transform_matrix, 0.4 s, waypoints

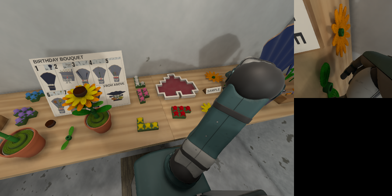R 440 -540 38, -12 -71 -70, 99 -16 0, 29, tips 15 16 125, 15 77 125, 6 44 75. Base. Head -12 49. Camera 17 157 507, 65 -13 -75, -20 -98 0
matrix: 0.111 0.987 -0.119 0.440 0.690 -0.163 -0.705 -0.540 -0.715 -0.003 -0.699 0.038; gripper: 0.029; thumb: 0.015 0.016 0.125; index: 0.015 0.077 0.125; middle: 0.006 0.044 0.075
base: 0.000 0.000 0.000
head: -0.201 0.849

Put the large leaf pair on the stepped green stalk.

matrix: 0.127 0.984 -0.124 0.438 0.687 -0.178 -0.705 -0.550 -0.715 0.004 -0.699 0.015; middle: 0.006 0.044 0.074
